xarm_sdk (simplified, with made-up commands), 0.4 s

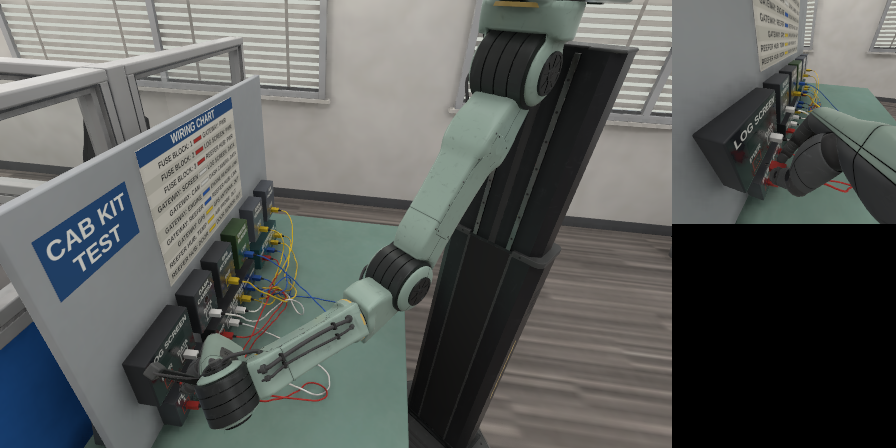R 645 -207 176, 37 -43 -82, -76 -65 0, 4, tips 22 38 149, 22 67 150, 9 54 75, -13 52 67. Base. Camera 741 291 816, -58 -62 -53, -75 66 4
arm.set_servo_cartesian([645.2, -207.1, 175.7, 179.9, -34.5, -49.5])
arm.set_gripper_position(26)
arm.move_thumb(22.4, 38.2, 148.9)
arm.move_index(21.7, 67.3, 150.1)
arm.move_middle(8.5, 54.4, 75.2)
arm.move_ring(-13.5, 52.2, 67.1)
base.move(0.0, 0.0, 0.0)

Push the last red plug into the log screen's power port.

arm.set_servo_cartesian([653.5, -220.0, 177.5, 179.9, -33.2, -50.4])
arm.set_gripper_position(0)
arm.move_thumb(23.4, 56.2, 143.9)
arm.move_index(24.7, 49.3, 143.1)
arm.move_middle(8.5, 54.7, 74.7)
arm.move_ring(-13.5, 52.2, 67.2)
